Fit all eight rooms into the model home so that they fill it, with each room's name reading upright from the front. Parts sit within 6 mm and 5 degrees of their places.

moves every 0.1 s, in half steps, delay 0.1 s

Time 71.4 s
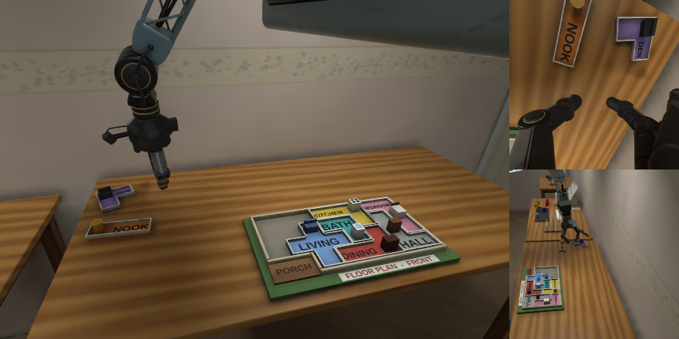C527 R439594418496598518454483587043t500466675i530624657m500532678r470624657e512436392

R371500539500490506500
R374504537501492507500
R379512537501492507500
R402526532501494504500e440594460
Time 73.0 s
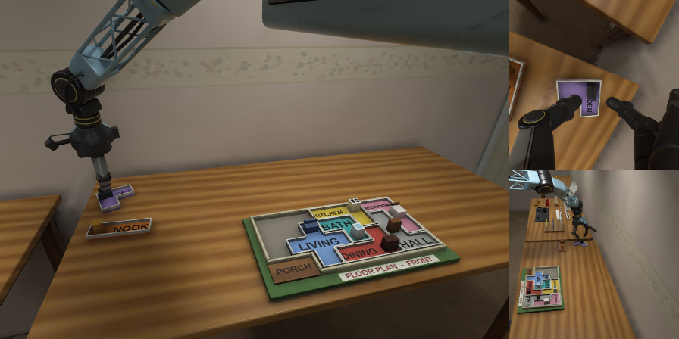C527 R396605431489598516446481582043t500466675i530624657m500532678r470624657e492475380

R496546501500502500500t500508500m500492500
R497540500t500510500m500489500
R500528500t500511500m500488500
R501518501t500510501m500495500
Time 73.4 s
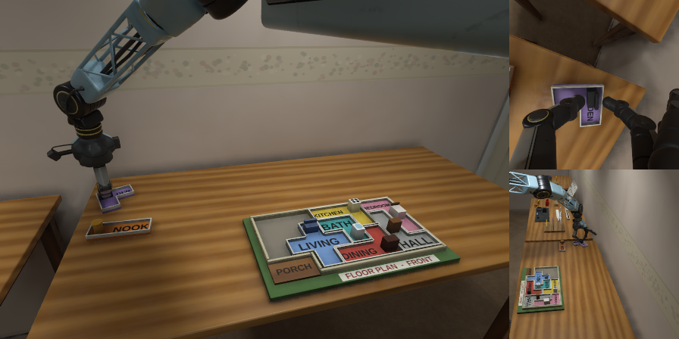C527 R395613431490598516446481582026t500473675i530624657m500523678r470624657e490484376

R500510500t500504501m500495500
Rt500499500m500498499
Rt500508496i500497502m500481493r500497503
Rt500519491i500493506m500468484r500493506
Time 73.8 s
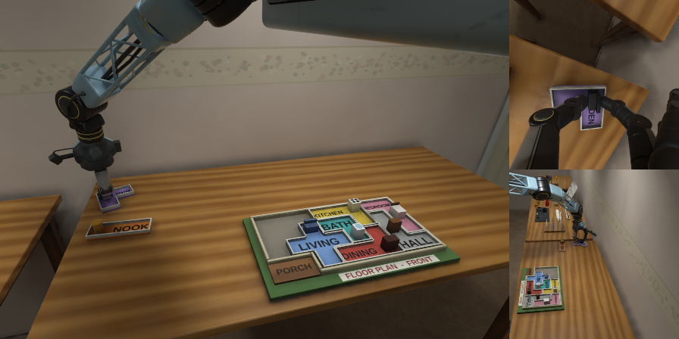C527 R395615432489598516446481582018t500478676i530624657m500519678r470624657e490486375

Rt500523489i500493506m500465482
Ri500492506m500467483r500492506
Ri500492506r500492506
R501498501i500492506r500492506
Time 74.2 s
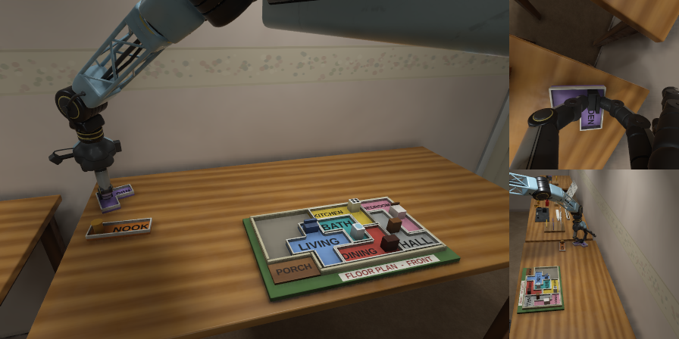C527 R395615432489598516446481582013t500479675i530616664m500516677r470616664e490486375

R501490501i500492505r500492505
R500480500i500492505r500492505
R500464500i500492505r500492505
R501458499i500492505r500492505
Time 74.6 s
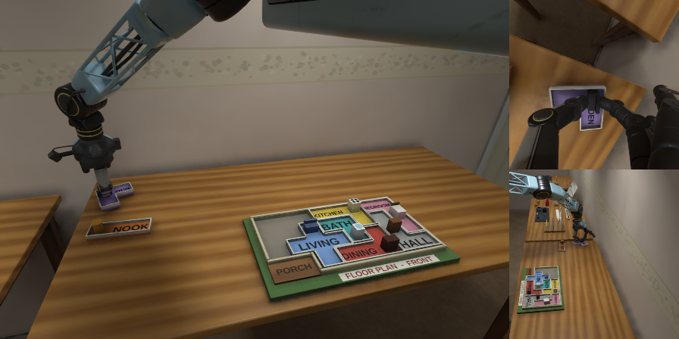C527 R395613431489598516446481582013t500479675i530606671m500516677r470607670e490485376

R501466501i500493504r500492505
R501486499i500496502r500494503
hold
Rt500522490i500499500
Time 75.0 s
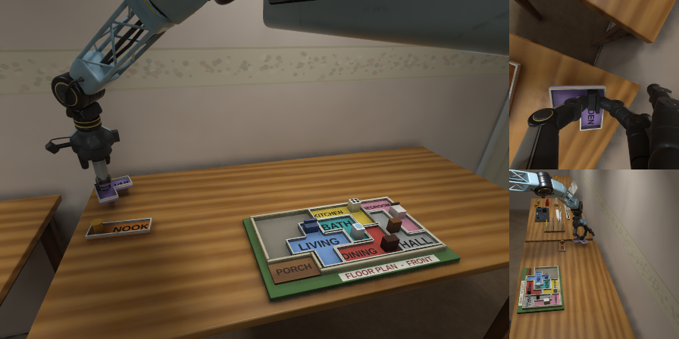C527 R395607432489598516446481582013t500479675i530599675m500516677r470598675e491479379

Ri500498500r500498501
R503486500
R504462499i500497501r500497501
R520444492
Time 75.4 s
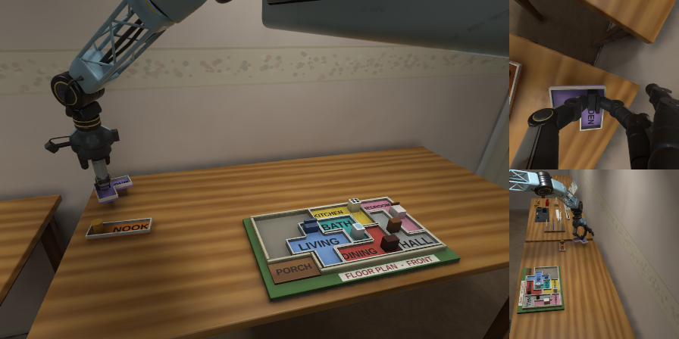C527 R395606432489598516446481582013t500479675i530597675m500516677r470596676e492478379

R546442482500502500500
R571450474499504499500e549394542
R589464465499506499500
R604480457499506499500
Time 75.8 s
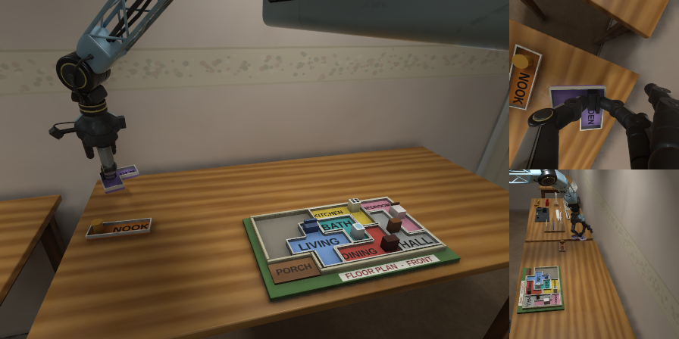C527 R405595428489598517448480583013t500479675i530595676m500516677r470594677e499461386

R618494452499508499500
R625498451499510499500
R628500448496512498500e541418509
R628500448496512498500e531422501
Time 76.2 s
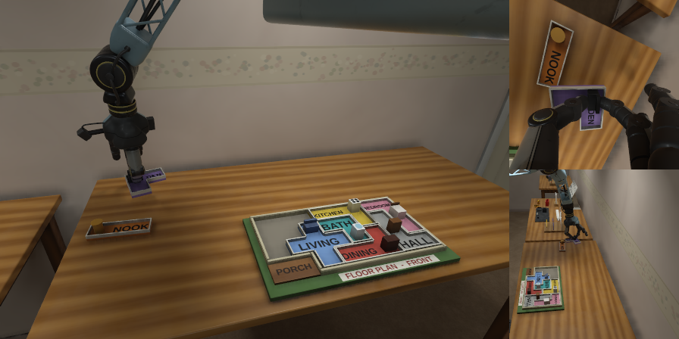C527 R428594418490598518453480586013t500479675i530595676m500516677r470594677e509441391

R630500449497514497500e527428497
R630500449499514499500
R630502449499514499500
R628500448497512497500e535454503
